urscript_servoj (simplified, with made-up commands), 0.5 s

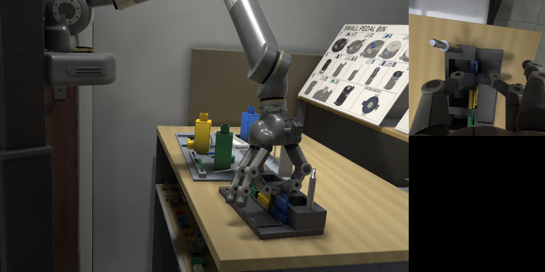R joints 31 63 -48 99 57 38 82, 274 -587 893, -5 -28 -96, -92 38 -6, 0, tips 0 -13 157, 30 104 172, 0 9 159, -30 103 172. Torso joints 868. Base. Camera -450 -1146 1234, 64 73 -24, 76 -65 6
servoj([0.5334, 1.1068, -0.8403, 1.7257, 0.9934, 0.6594, 1.4242])
rq_move(255)
set_thumb([0.000, -0.013, 0.157])
set_index([0.030, 0.104, 0.172])
set_middle([0.000, 0.009, 0.159])
set_ring([-0.030, 0.103, 0.172])
set_torso([0.868])
set_base([0.000, 0.000, 0.0000])

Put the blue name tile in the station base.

servoj([0.5336, 1.1228, -0.8266, 1.7257, 1.0138, 0.6398, 1.4238])
set_thumb([0.000, -0.007, 0.155])
set_index([0.030, 0.095, 0.176])
set_middle([0.000, -0.001, 0.155])
set_ring([-0.030, 0.095, 0.176])
